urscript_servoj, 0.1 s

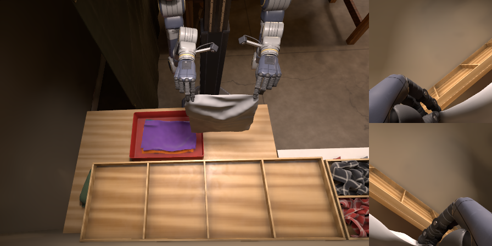R joints -4 17 -16 137 -22 -80 14, 474 -147 447, 63 -4 -77, 77 -4 63, 0, tips 14 36 124, 24 47 125, 6 48 126, -10 43 56, -22 41 51. L joints 0 20 -15 136 -1 -79 5, 473 103 457, 62 -13 -77, -75 17 -63, 0, tips 21 -49 121, 25 -59 127, 5 -35 116, -10 -43 56, -22 -42 51. Torso joints 713. Base. Camera 884 -131 1134, -41 -5 -91, 1 100 -6
servoj([-0.0748, 0.2932, -0.2843, 2.3873, -0.3772, -1.4008, 0.2495]) # right
rq_move(255) # right
set_thumb([0.014, 0.036, 0.124]) # right
set_index([0.024, 0.047, 0.125]) # right
set_middle([0.006, 0.048, 0.126]) # right
set_ring([-0.010, 0.043, 0.056]) # right
set_little([-0.022, 0.041, 0.051]) # right
servoj([0.0028, 0.3526, -0.2682, 2.3783, -0.0089, -1.3874, 0.0930]) # left
rq_move(255) # left
set_thumb([0.021, -0.049, 0.121]) # left
set_index([0.025, -0.059, 0.127]) # left
set_middle([0.005, -0.035, 0.116]) # left
set_ring([-0.010, -0.043, 0.056]) # left
set_little([-0.022, -0.042, 0.051]) # left
set_torso([0.713])
set_base([0.000, 0.000, 0.0000])

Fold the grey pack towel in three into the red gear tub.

servoj([0.0010, 0.2554, -0.2312, 2.4167, -0.2883, -1.3545, 0.1876]) # right
set_thumb([0.021, 0.078, 0.101]) # right
set_index([0.016, 0.027, 0.114]) # right
set_middle([0.003, 0.026, 0.111]) # right
set_little([-0.021, 0.041, 0.051]) # right
servoj([-0.0801, 0.3572, -0.3210, 2.3524, -0.1269, -1.3634, 0.1691]) # left
set_thumb([0.022, -0.079, 0.101]) # left
set_index([0.018, -0.030, 0.114]) # left
set_middle([0.004, -0.033, 0.114]) # left
set_ring([-0.010, -0.043, 0.055]) # left
set_little([-0.021, -0.041, 0.051]) # left
set_base([0.000, 0.000, 0.0001])
